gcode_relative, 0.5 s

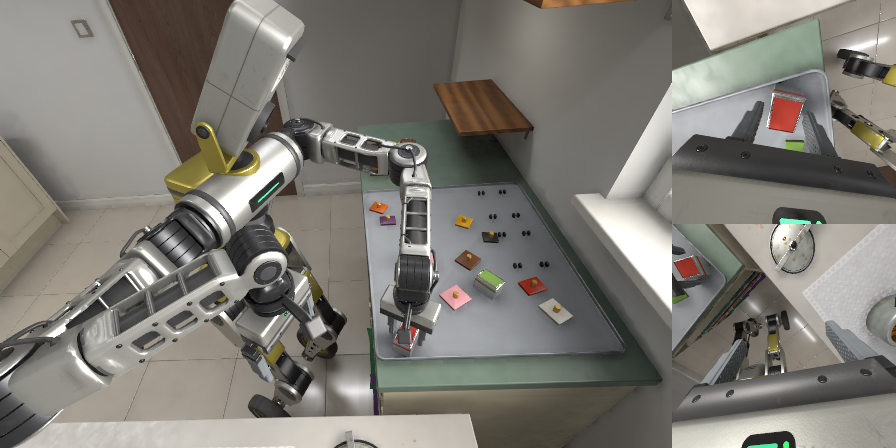R 320 -244 243, 0 0 -100, 0 -100 0, 110. L 459 -39 54, 0 0 -100, -100 1 0, 55. Base. Camera 563 -431 753, -41 62 -67, 87 48 -8

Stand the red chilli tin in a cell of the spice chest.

T2 G91 G1 X0.5 Y0.5 Z-1.0 A-0.5 B0.0 C0.0 S15.3
